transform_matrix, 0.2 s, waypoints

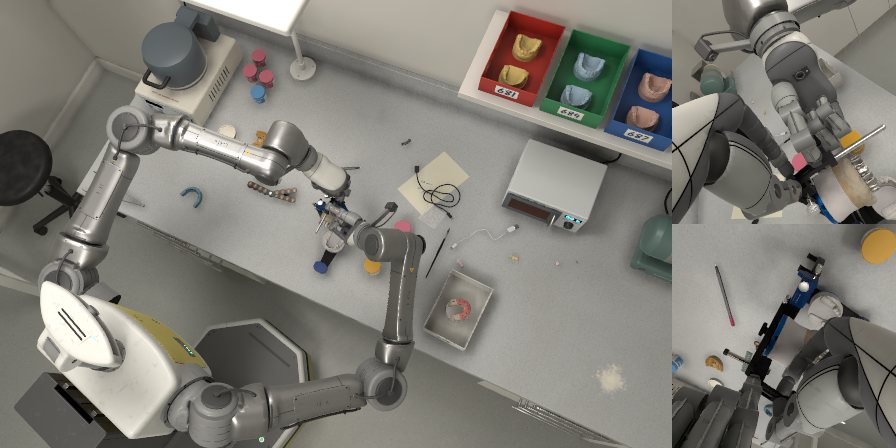R 622 -106 266, 0 100 -5, 0 -5 -100, 0, tips 18 41 122, 20 60 124, 7 49 67, -11 47 60. L 656 -102 279, 4 1 -100, -18 98 1, 0, tips 17 -39 134, 17 -61 135, 7 -47 78, -11 -43 69. Base. Camera 359 -541 1599, 17 28 -95, 61 -78 -12
right matrix: 1.000 0.002 0.005 0.622 -0.005 -0.052 0.999 -0.106 0.002 -0.999 -0.052 0.266; gripper: 0.000; thumb: 0.018 0.041 0.122; index: 0.020 0.060 0.124; middle: 0.007 0.049 0.067; ring: -0.011 0.047 0.060
left matrix: -0.983 -0.178 0.039 0.656 -0.177 0.984 0.013 -0.102 -0.041 0.006 -0.999 0.279; gripper: 0.000; thumb: 0.017 -0.039 0.134; index: 0.017 -0.061 0.135; middle: 0.007 -0.047 0.078; ring: -0.011 -0.043 0.069
base: 0.000 0.000 0.000

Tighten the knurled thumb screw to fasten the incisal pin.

right matrix: 1.000 0.005 0.004 0.623 -0.004 -0.054 0.999 -0.106 0.005 -0.999 -0.054 0.265; thumb: 0.028 0.060 0.113; index: 0.022 0.044 0.115
left matrix: -0.971 0.238 0.029 0.656 0.238 0.971 0.003 -0.102 -0.028 0.010 -1.000 0.279; thumb: 0.017 -0.052 0.129; index: 0.019 -0.049 0.130; middle: 0.007 -0.047 0.076; ring: -0.011 -0.043 0.066
base: 0.000 0.000 0.001
